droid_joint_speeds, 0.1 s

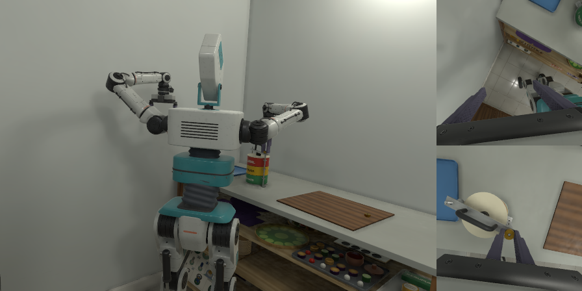R joints 113 38 -108 79 -72 90 74, 535 -245 227, 0 0 -100, -59 -81 0, 25. L joints -1 126 26 110 133 -96 32, 331 341 363, 0 0 -100, 0 -100 0, 128. Torso joints 399. Base. Camera -1365 -388 527, 96 22 -15, 23 -97 6

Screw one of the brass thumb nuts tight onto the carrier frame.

[0.15, -0.02, -0.23, 0.05, 0.13, -0.14, 2.14, 1.00, 0.01, -0.01, 0.00, 0.00, 0.00, 0.00, 0.00, 0.00, 0.000, 0.000, 0.000, 0.00]
